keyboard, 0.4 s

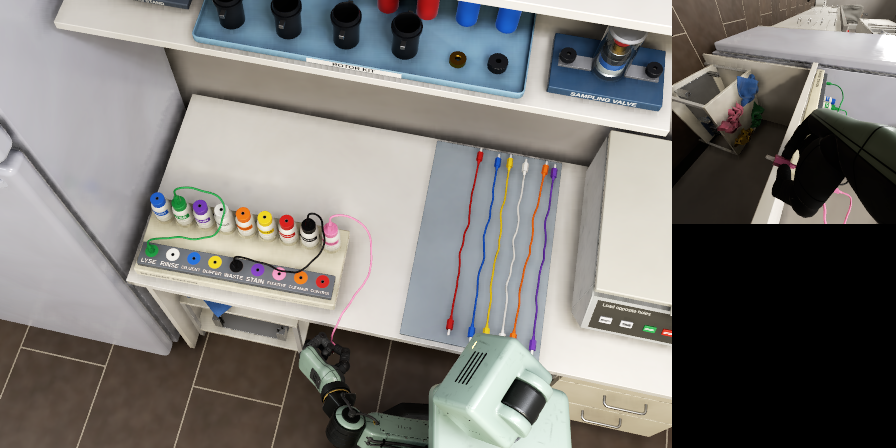R -38 1781 490, 38 51 78, -91 3 42, 0, tips 22 41 128, 25 66 129, 8 54 76, -14 52 67. Base. Camera 2530, -2 91 41, 100 2 0

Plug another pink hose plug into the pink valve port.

> a56 r74 w29 i7 q5 j1
